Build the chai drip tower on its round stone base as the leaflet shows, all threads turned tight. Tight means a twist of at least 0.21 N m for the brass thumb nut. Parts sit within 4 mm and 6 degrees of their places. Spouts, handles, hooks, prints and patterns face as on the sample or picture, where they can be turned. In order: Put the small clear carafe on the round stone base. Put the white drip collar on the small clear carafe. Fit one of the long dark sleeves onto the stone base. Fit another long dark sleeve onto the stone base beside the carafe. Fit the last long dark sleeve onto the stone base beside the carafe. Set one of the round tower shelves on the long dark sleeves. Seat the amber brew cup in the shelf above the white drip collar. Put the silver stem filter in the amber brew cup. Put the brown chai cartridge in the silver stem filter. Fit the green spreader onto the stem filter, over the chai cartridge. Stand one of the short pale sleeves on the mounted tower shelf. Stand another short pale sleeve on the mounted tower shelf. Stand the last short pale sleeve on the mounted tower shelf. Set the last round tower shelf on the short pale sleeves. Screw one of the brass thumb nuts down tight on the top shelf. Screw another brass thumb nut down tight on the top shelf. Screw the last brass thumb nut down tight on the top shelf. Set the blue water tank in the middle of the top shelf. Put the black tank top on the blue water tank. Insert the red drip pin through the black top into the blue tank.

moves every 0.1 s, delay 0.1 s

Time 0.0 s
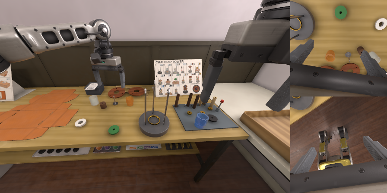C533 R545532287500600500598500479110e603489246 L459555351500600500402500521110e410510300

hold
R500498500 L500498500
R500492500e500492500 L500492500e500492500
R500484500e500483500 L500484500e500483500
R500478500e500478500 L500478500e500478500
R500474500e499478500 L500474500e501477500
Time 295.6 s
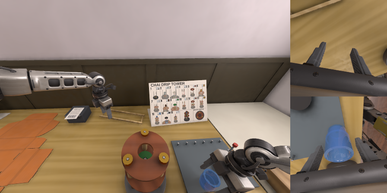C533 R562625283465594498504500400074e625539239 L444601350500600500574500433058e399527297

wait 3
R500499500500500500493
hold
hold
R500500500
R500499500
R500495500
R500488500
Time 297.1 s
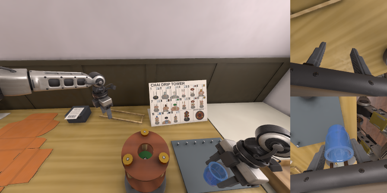C533 R561606283465594498505500400056e626535234 L444601350500600500574500433058e399527297

R486450501500496500500
R481451501500495500500
R477453501500495500500
R472456502500494500500
R466460503499492500500e484474529
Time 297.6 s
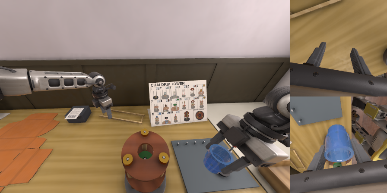C533 R549577284466594496514501401056e623522240 L444601350500600500574500433058e399527297

R460466503499490501500e478473534
R457471503500490501500
R455474503500490500500
R454476503500489500500
R454478504500489501500
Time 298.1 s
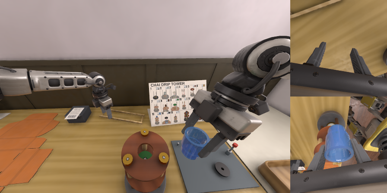C533 R528562285468594489531499405056e611511256 L444601350500600500574500433058e399527297

R455480503500489501500e463483528
R457485503500490501500e462485524
R460490503501491501500
R466499503501492500500
R474507502500493500500
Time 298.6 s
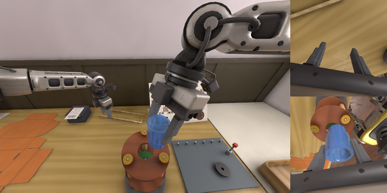C533 R504553287470594483549500413056e591503272 L444601350500600500574500433058e399527297

R485511501
R494511501500499501500
R499507500
hold
hold
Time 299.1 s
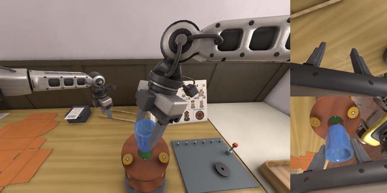C533 R498558287471594481554500416056e583505277 L444601350500600500574500433058e399527297

hold
R500505500
R500510500
R500515500
R500518501
R500516500
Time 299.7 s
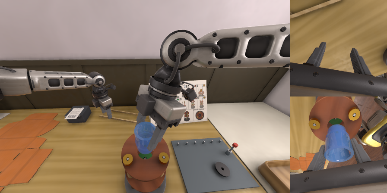C533 R498562287471594481554500416056e584507278 L444601350500600500574500433058e399527297

R500512500
R500511500
R500512500e498500501
R500513500e498500501
R500512500e499504502
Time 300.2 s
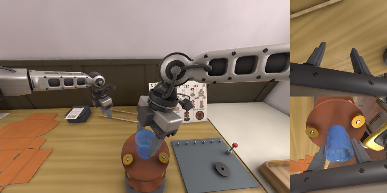C533 R498570287471594481554500416056e583509279 L444601350500600500574500433058e399527297

R500510500e501505502
R500507500e500504502
R500504500
hold
hold
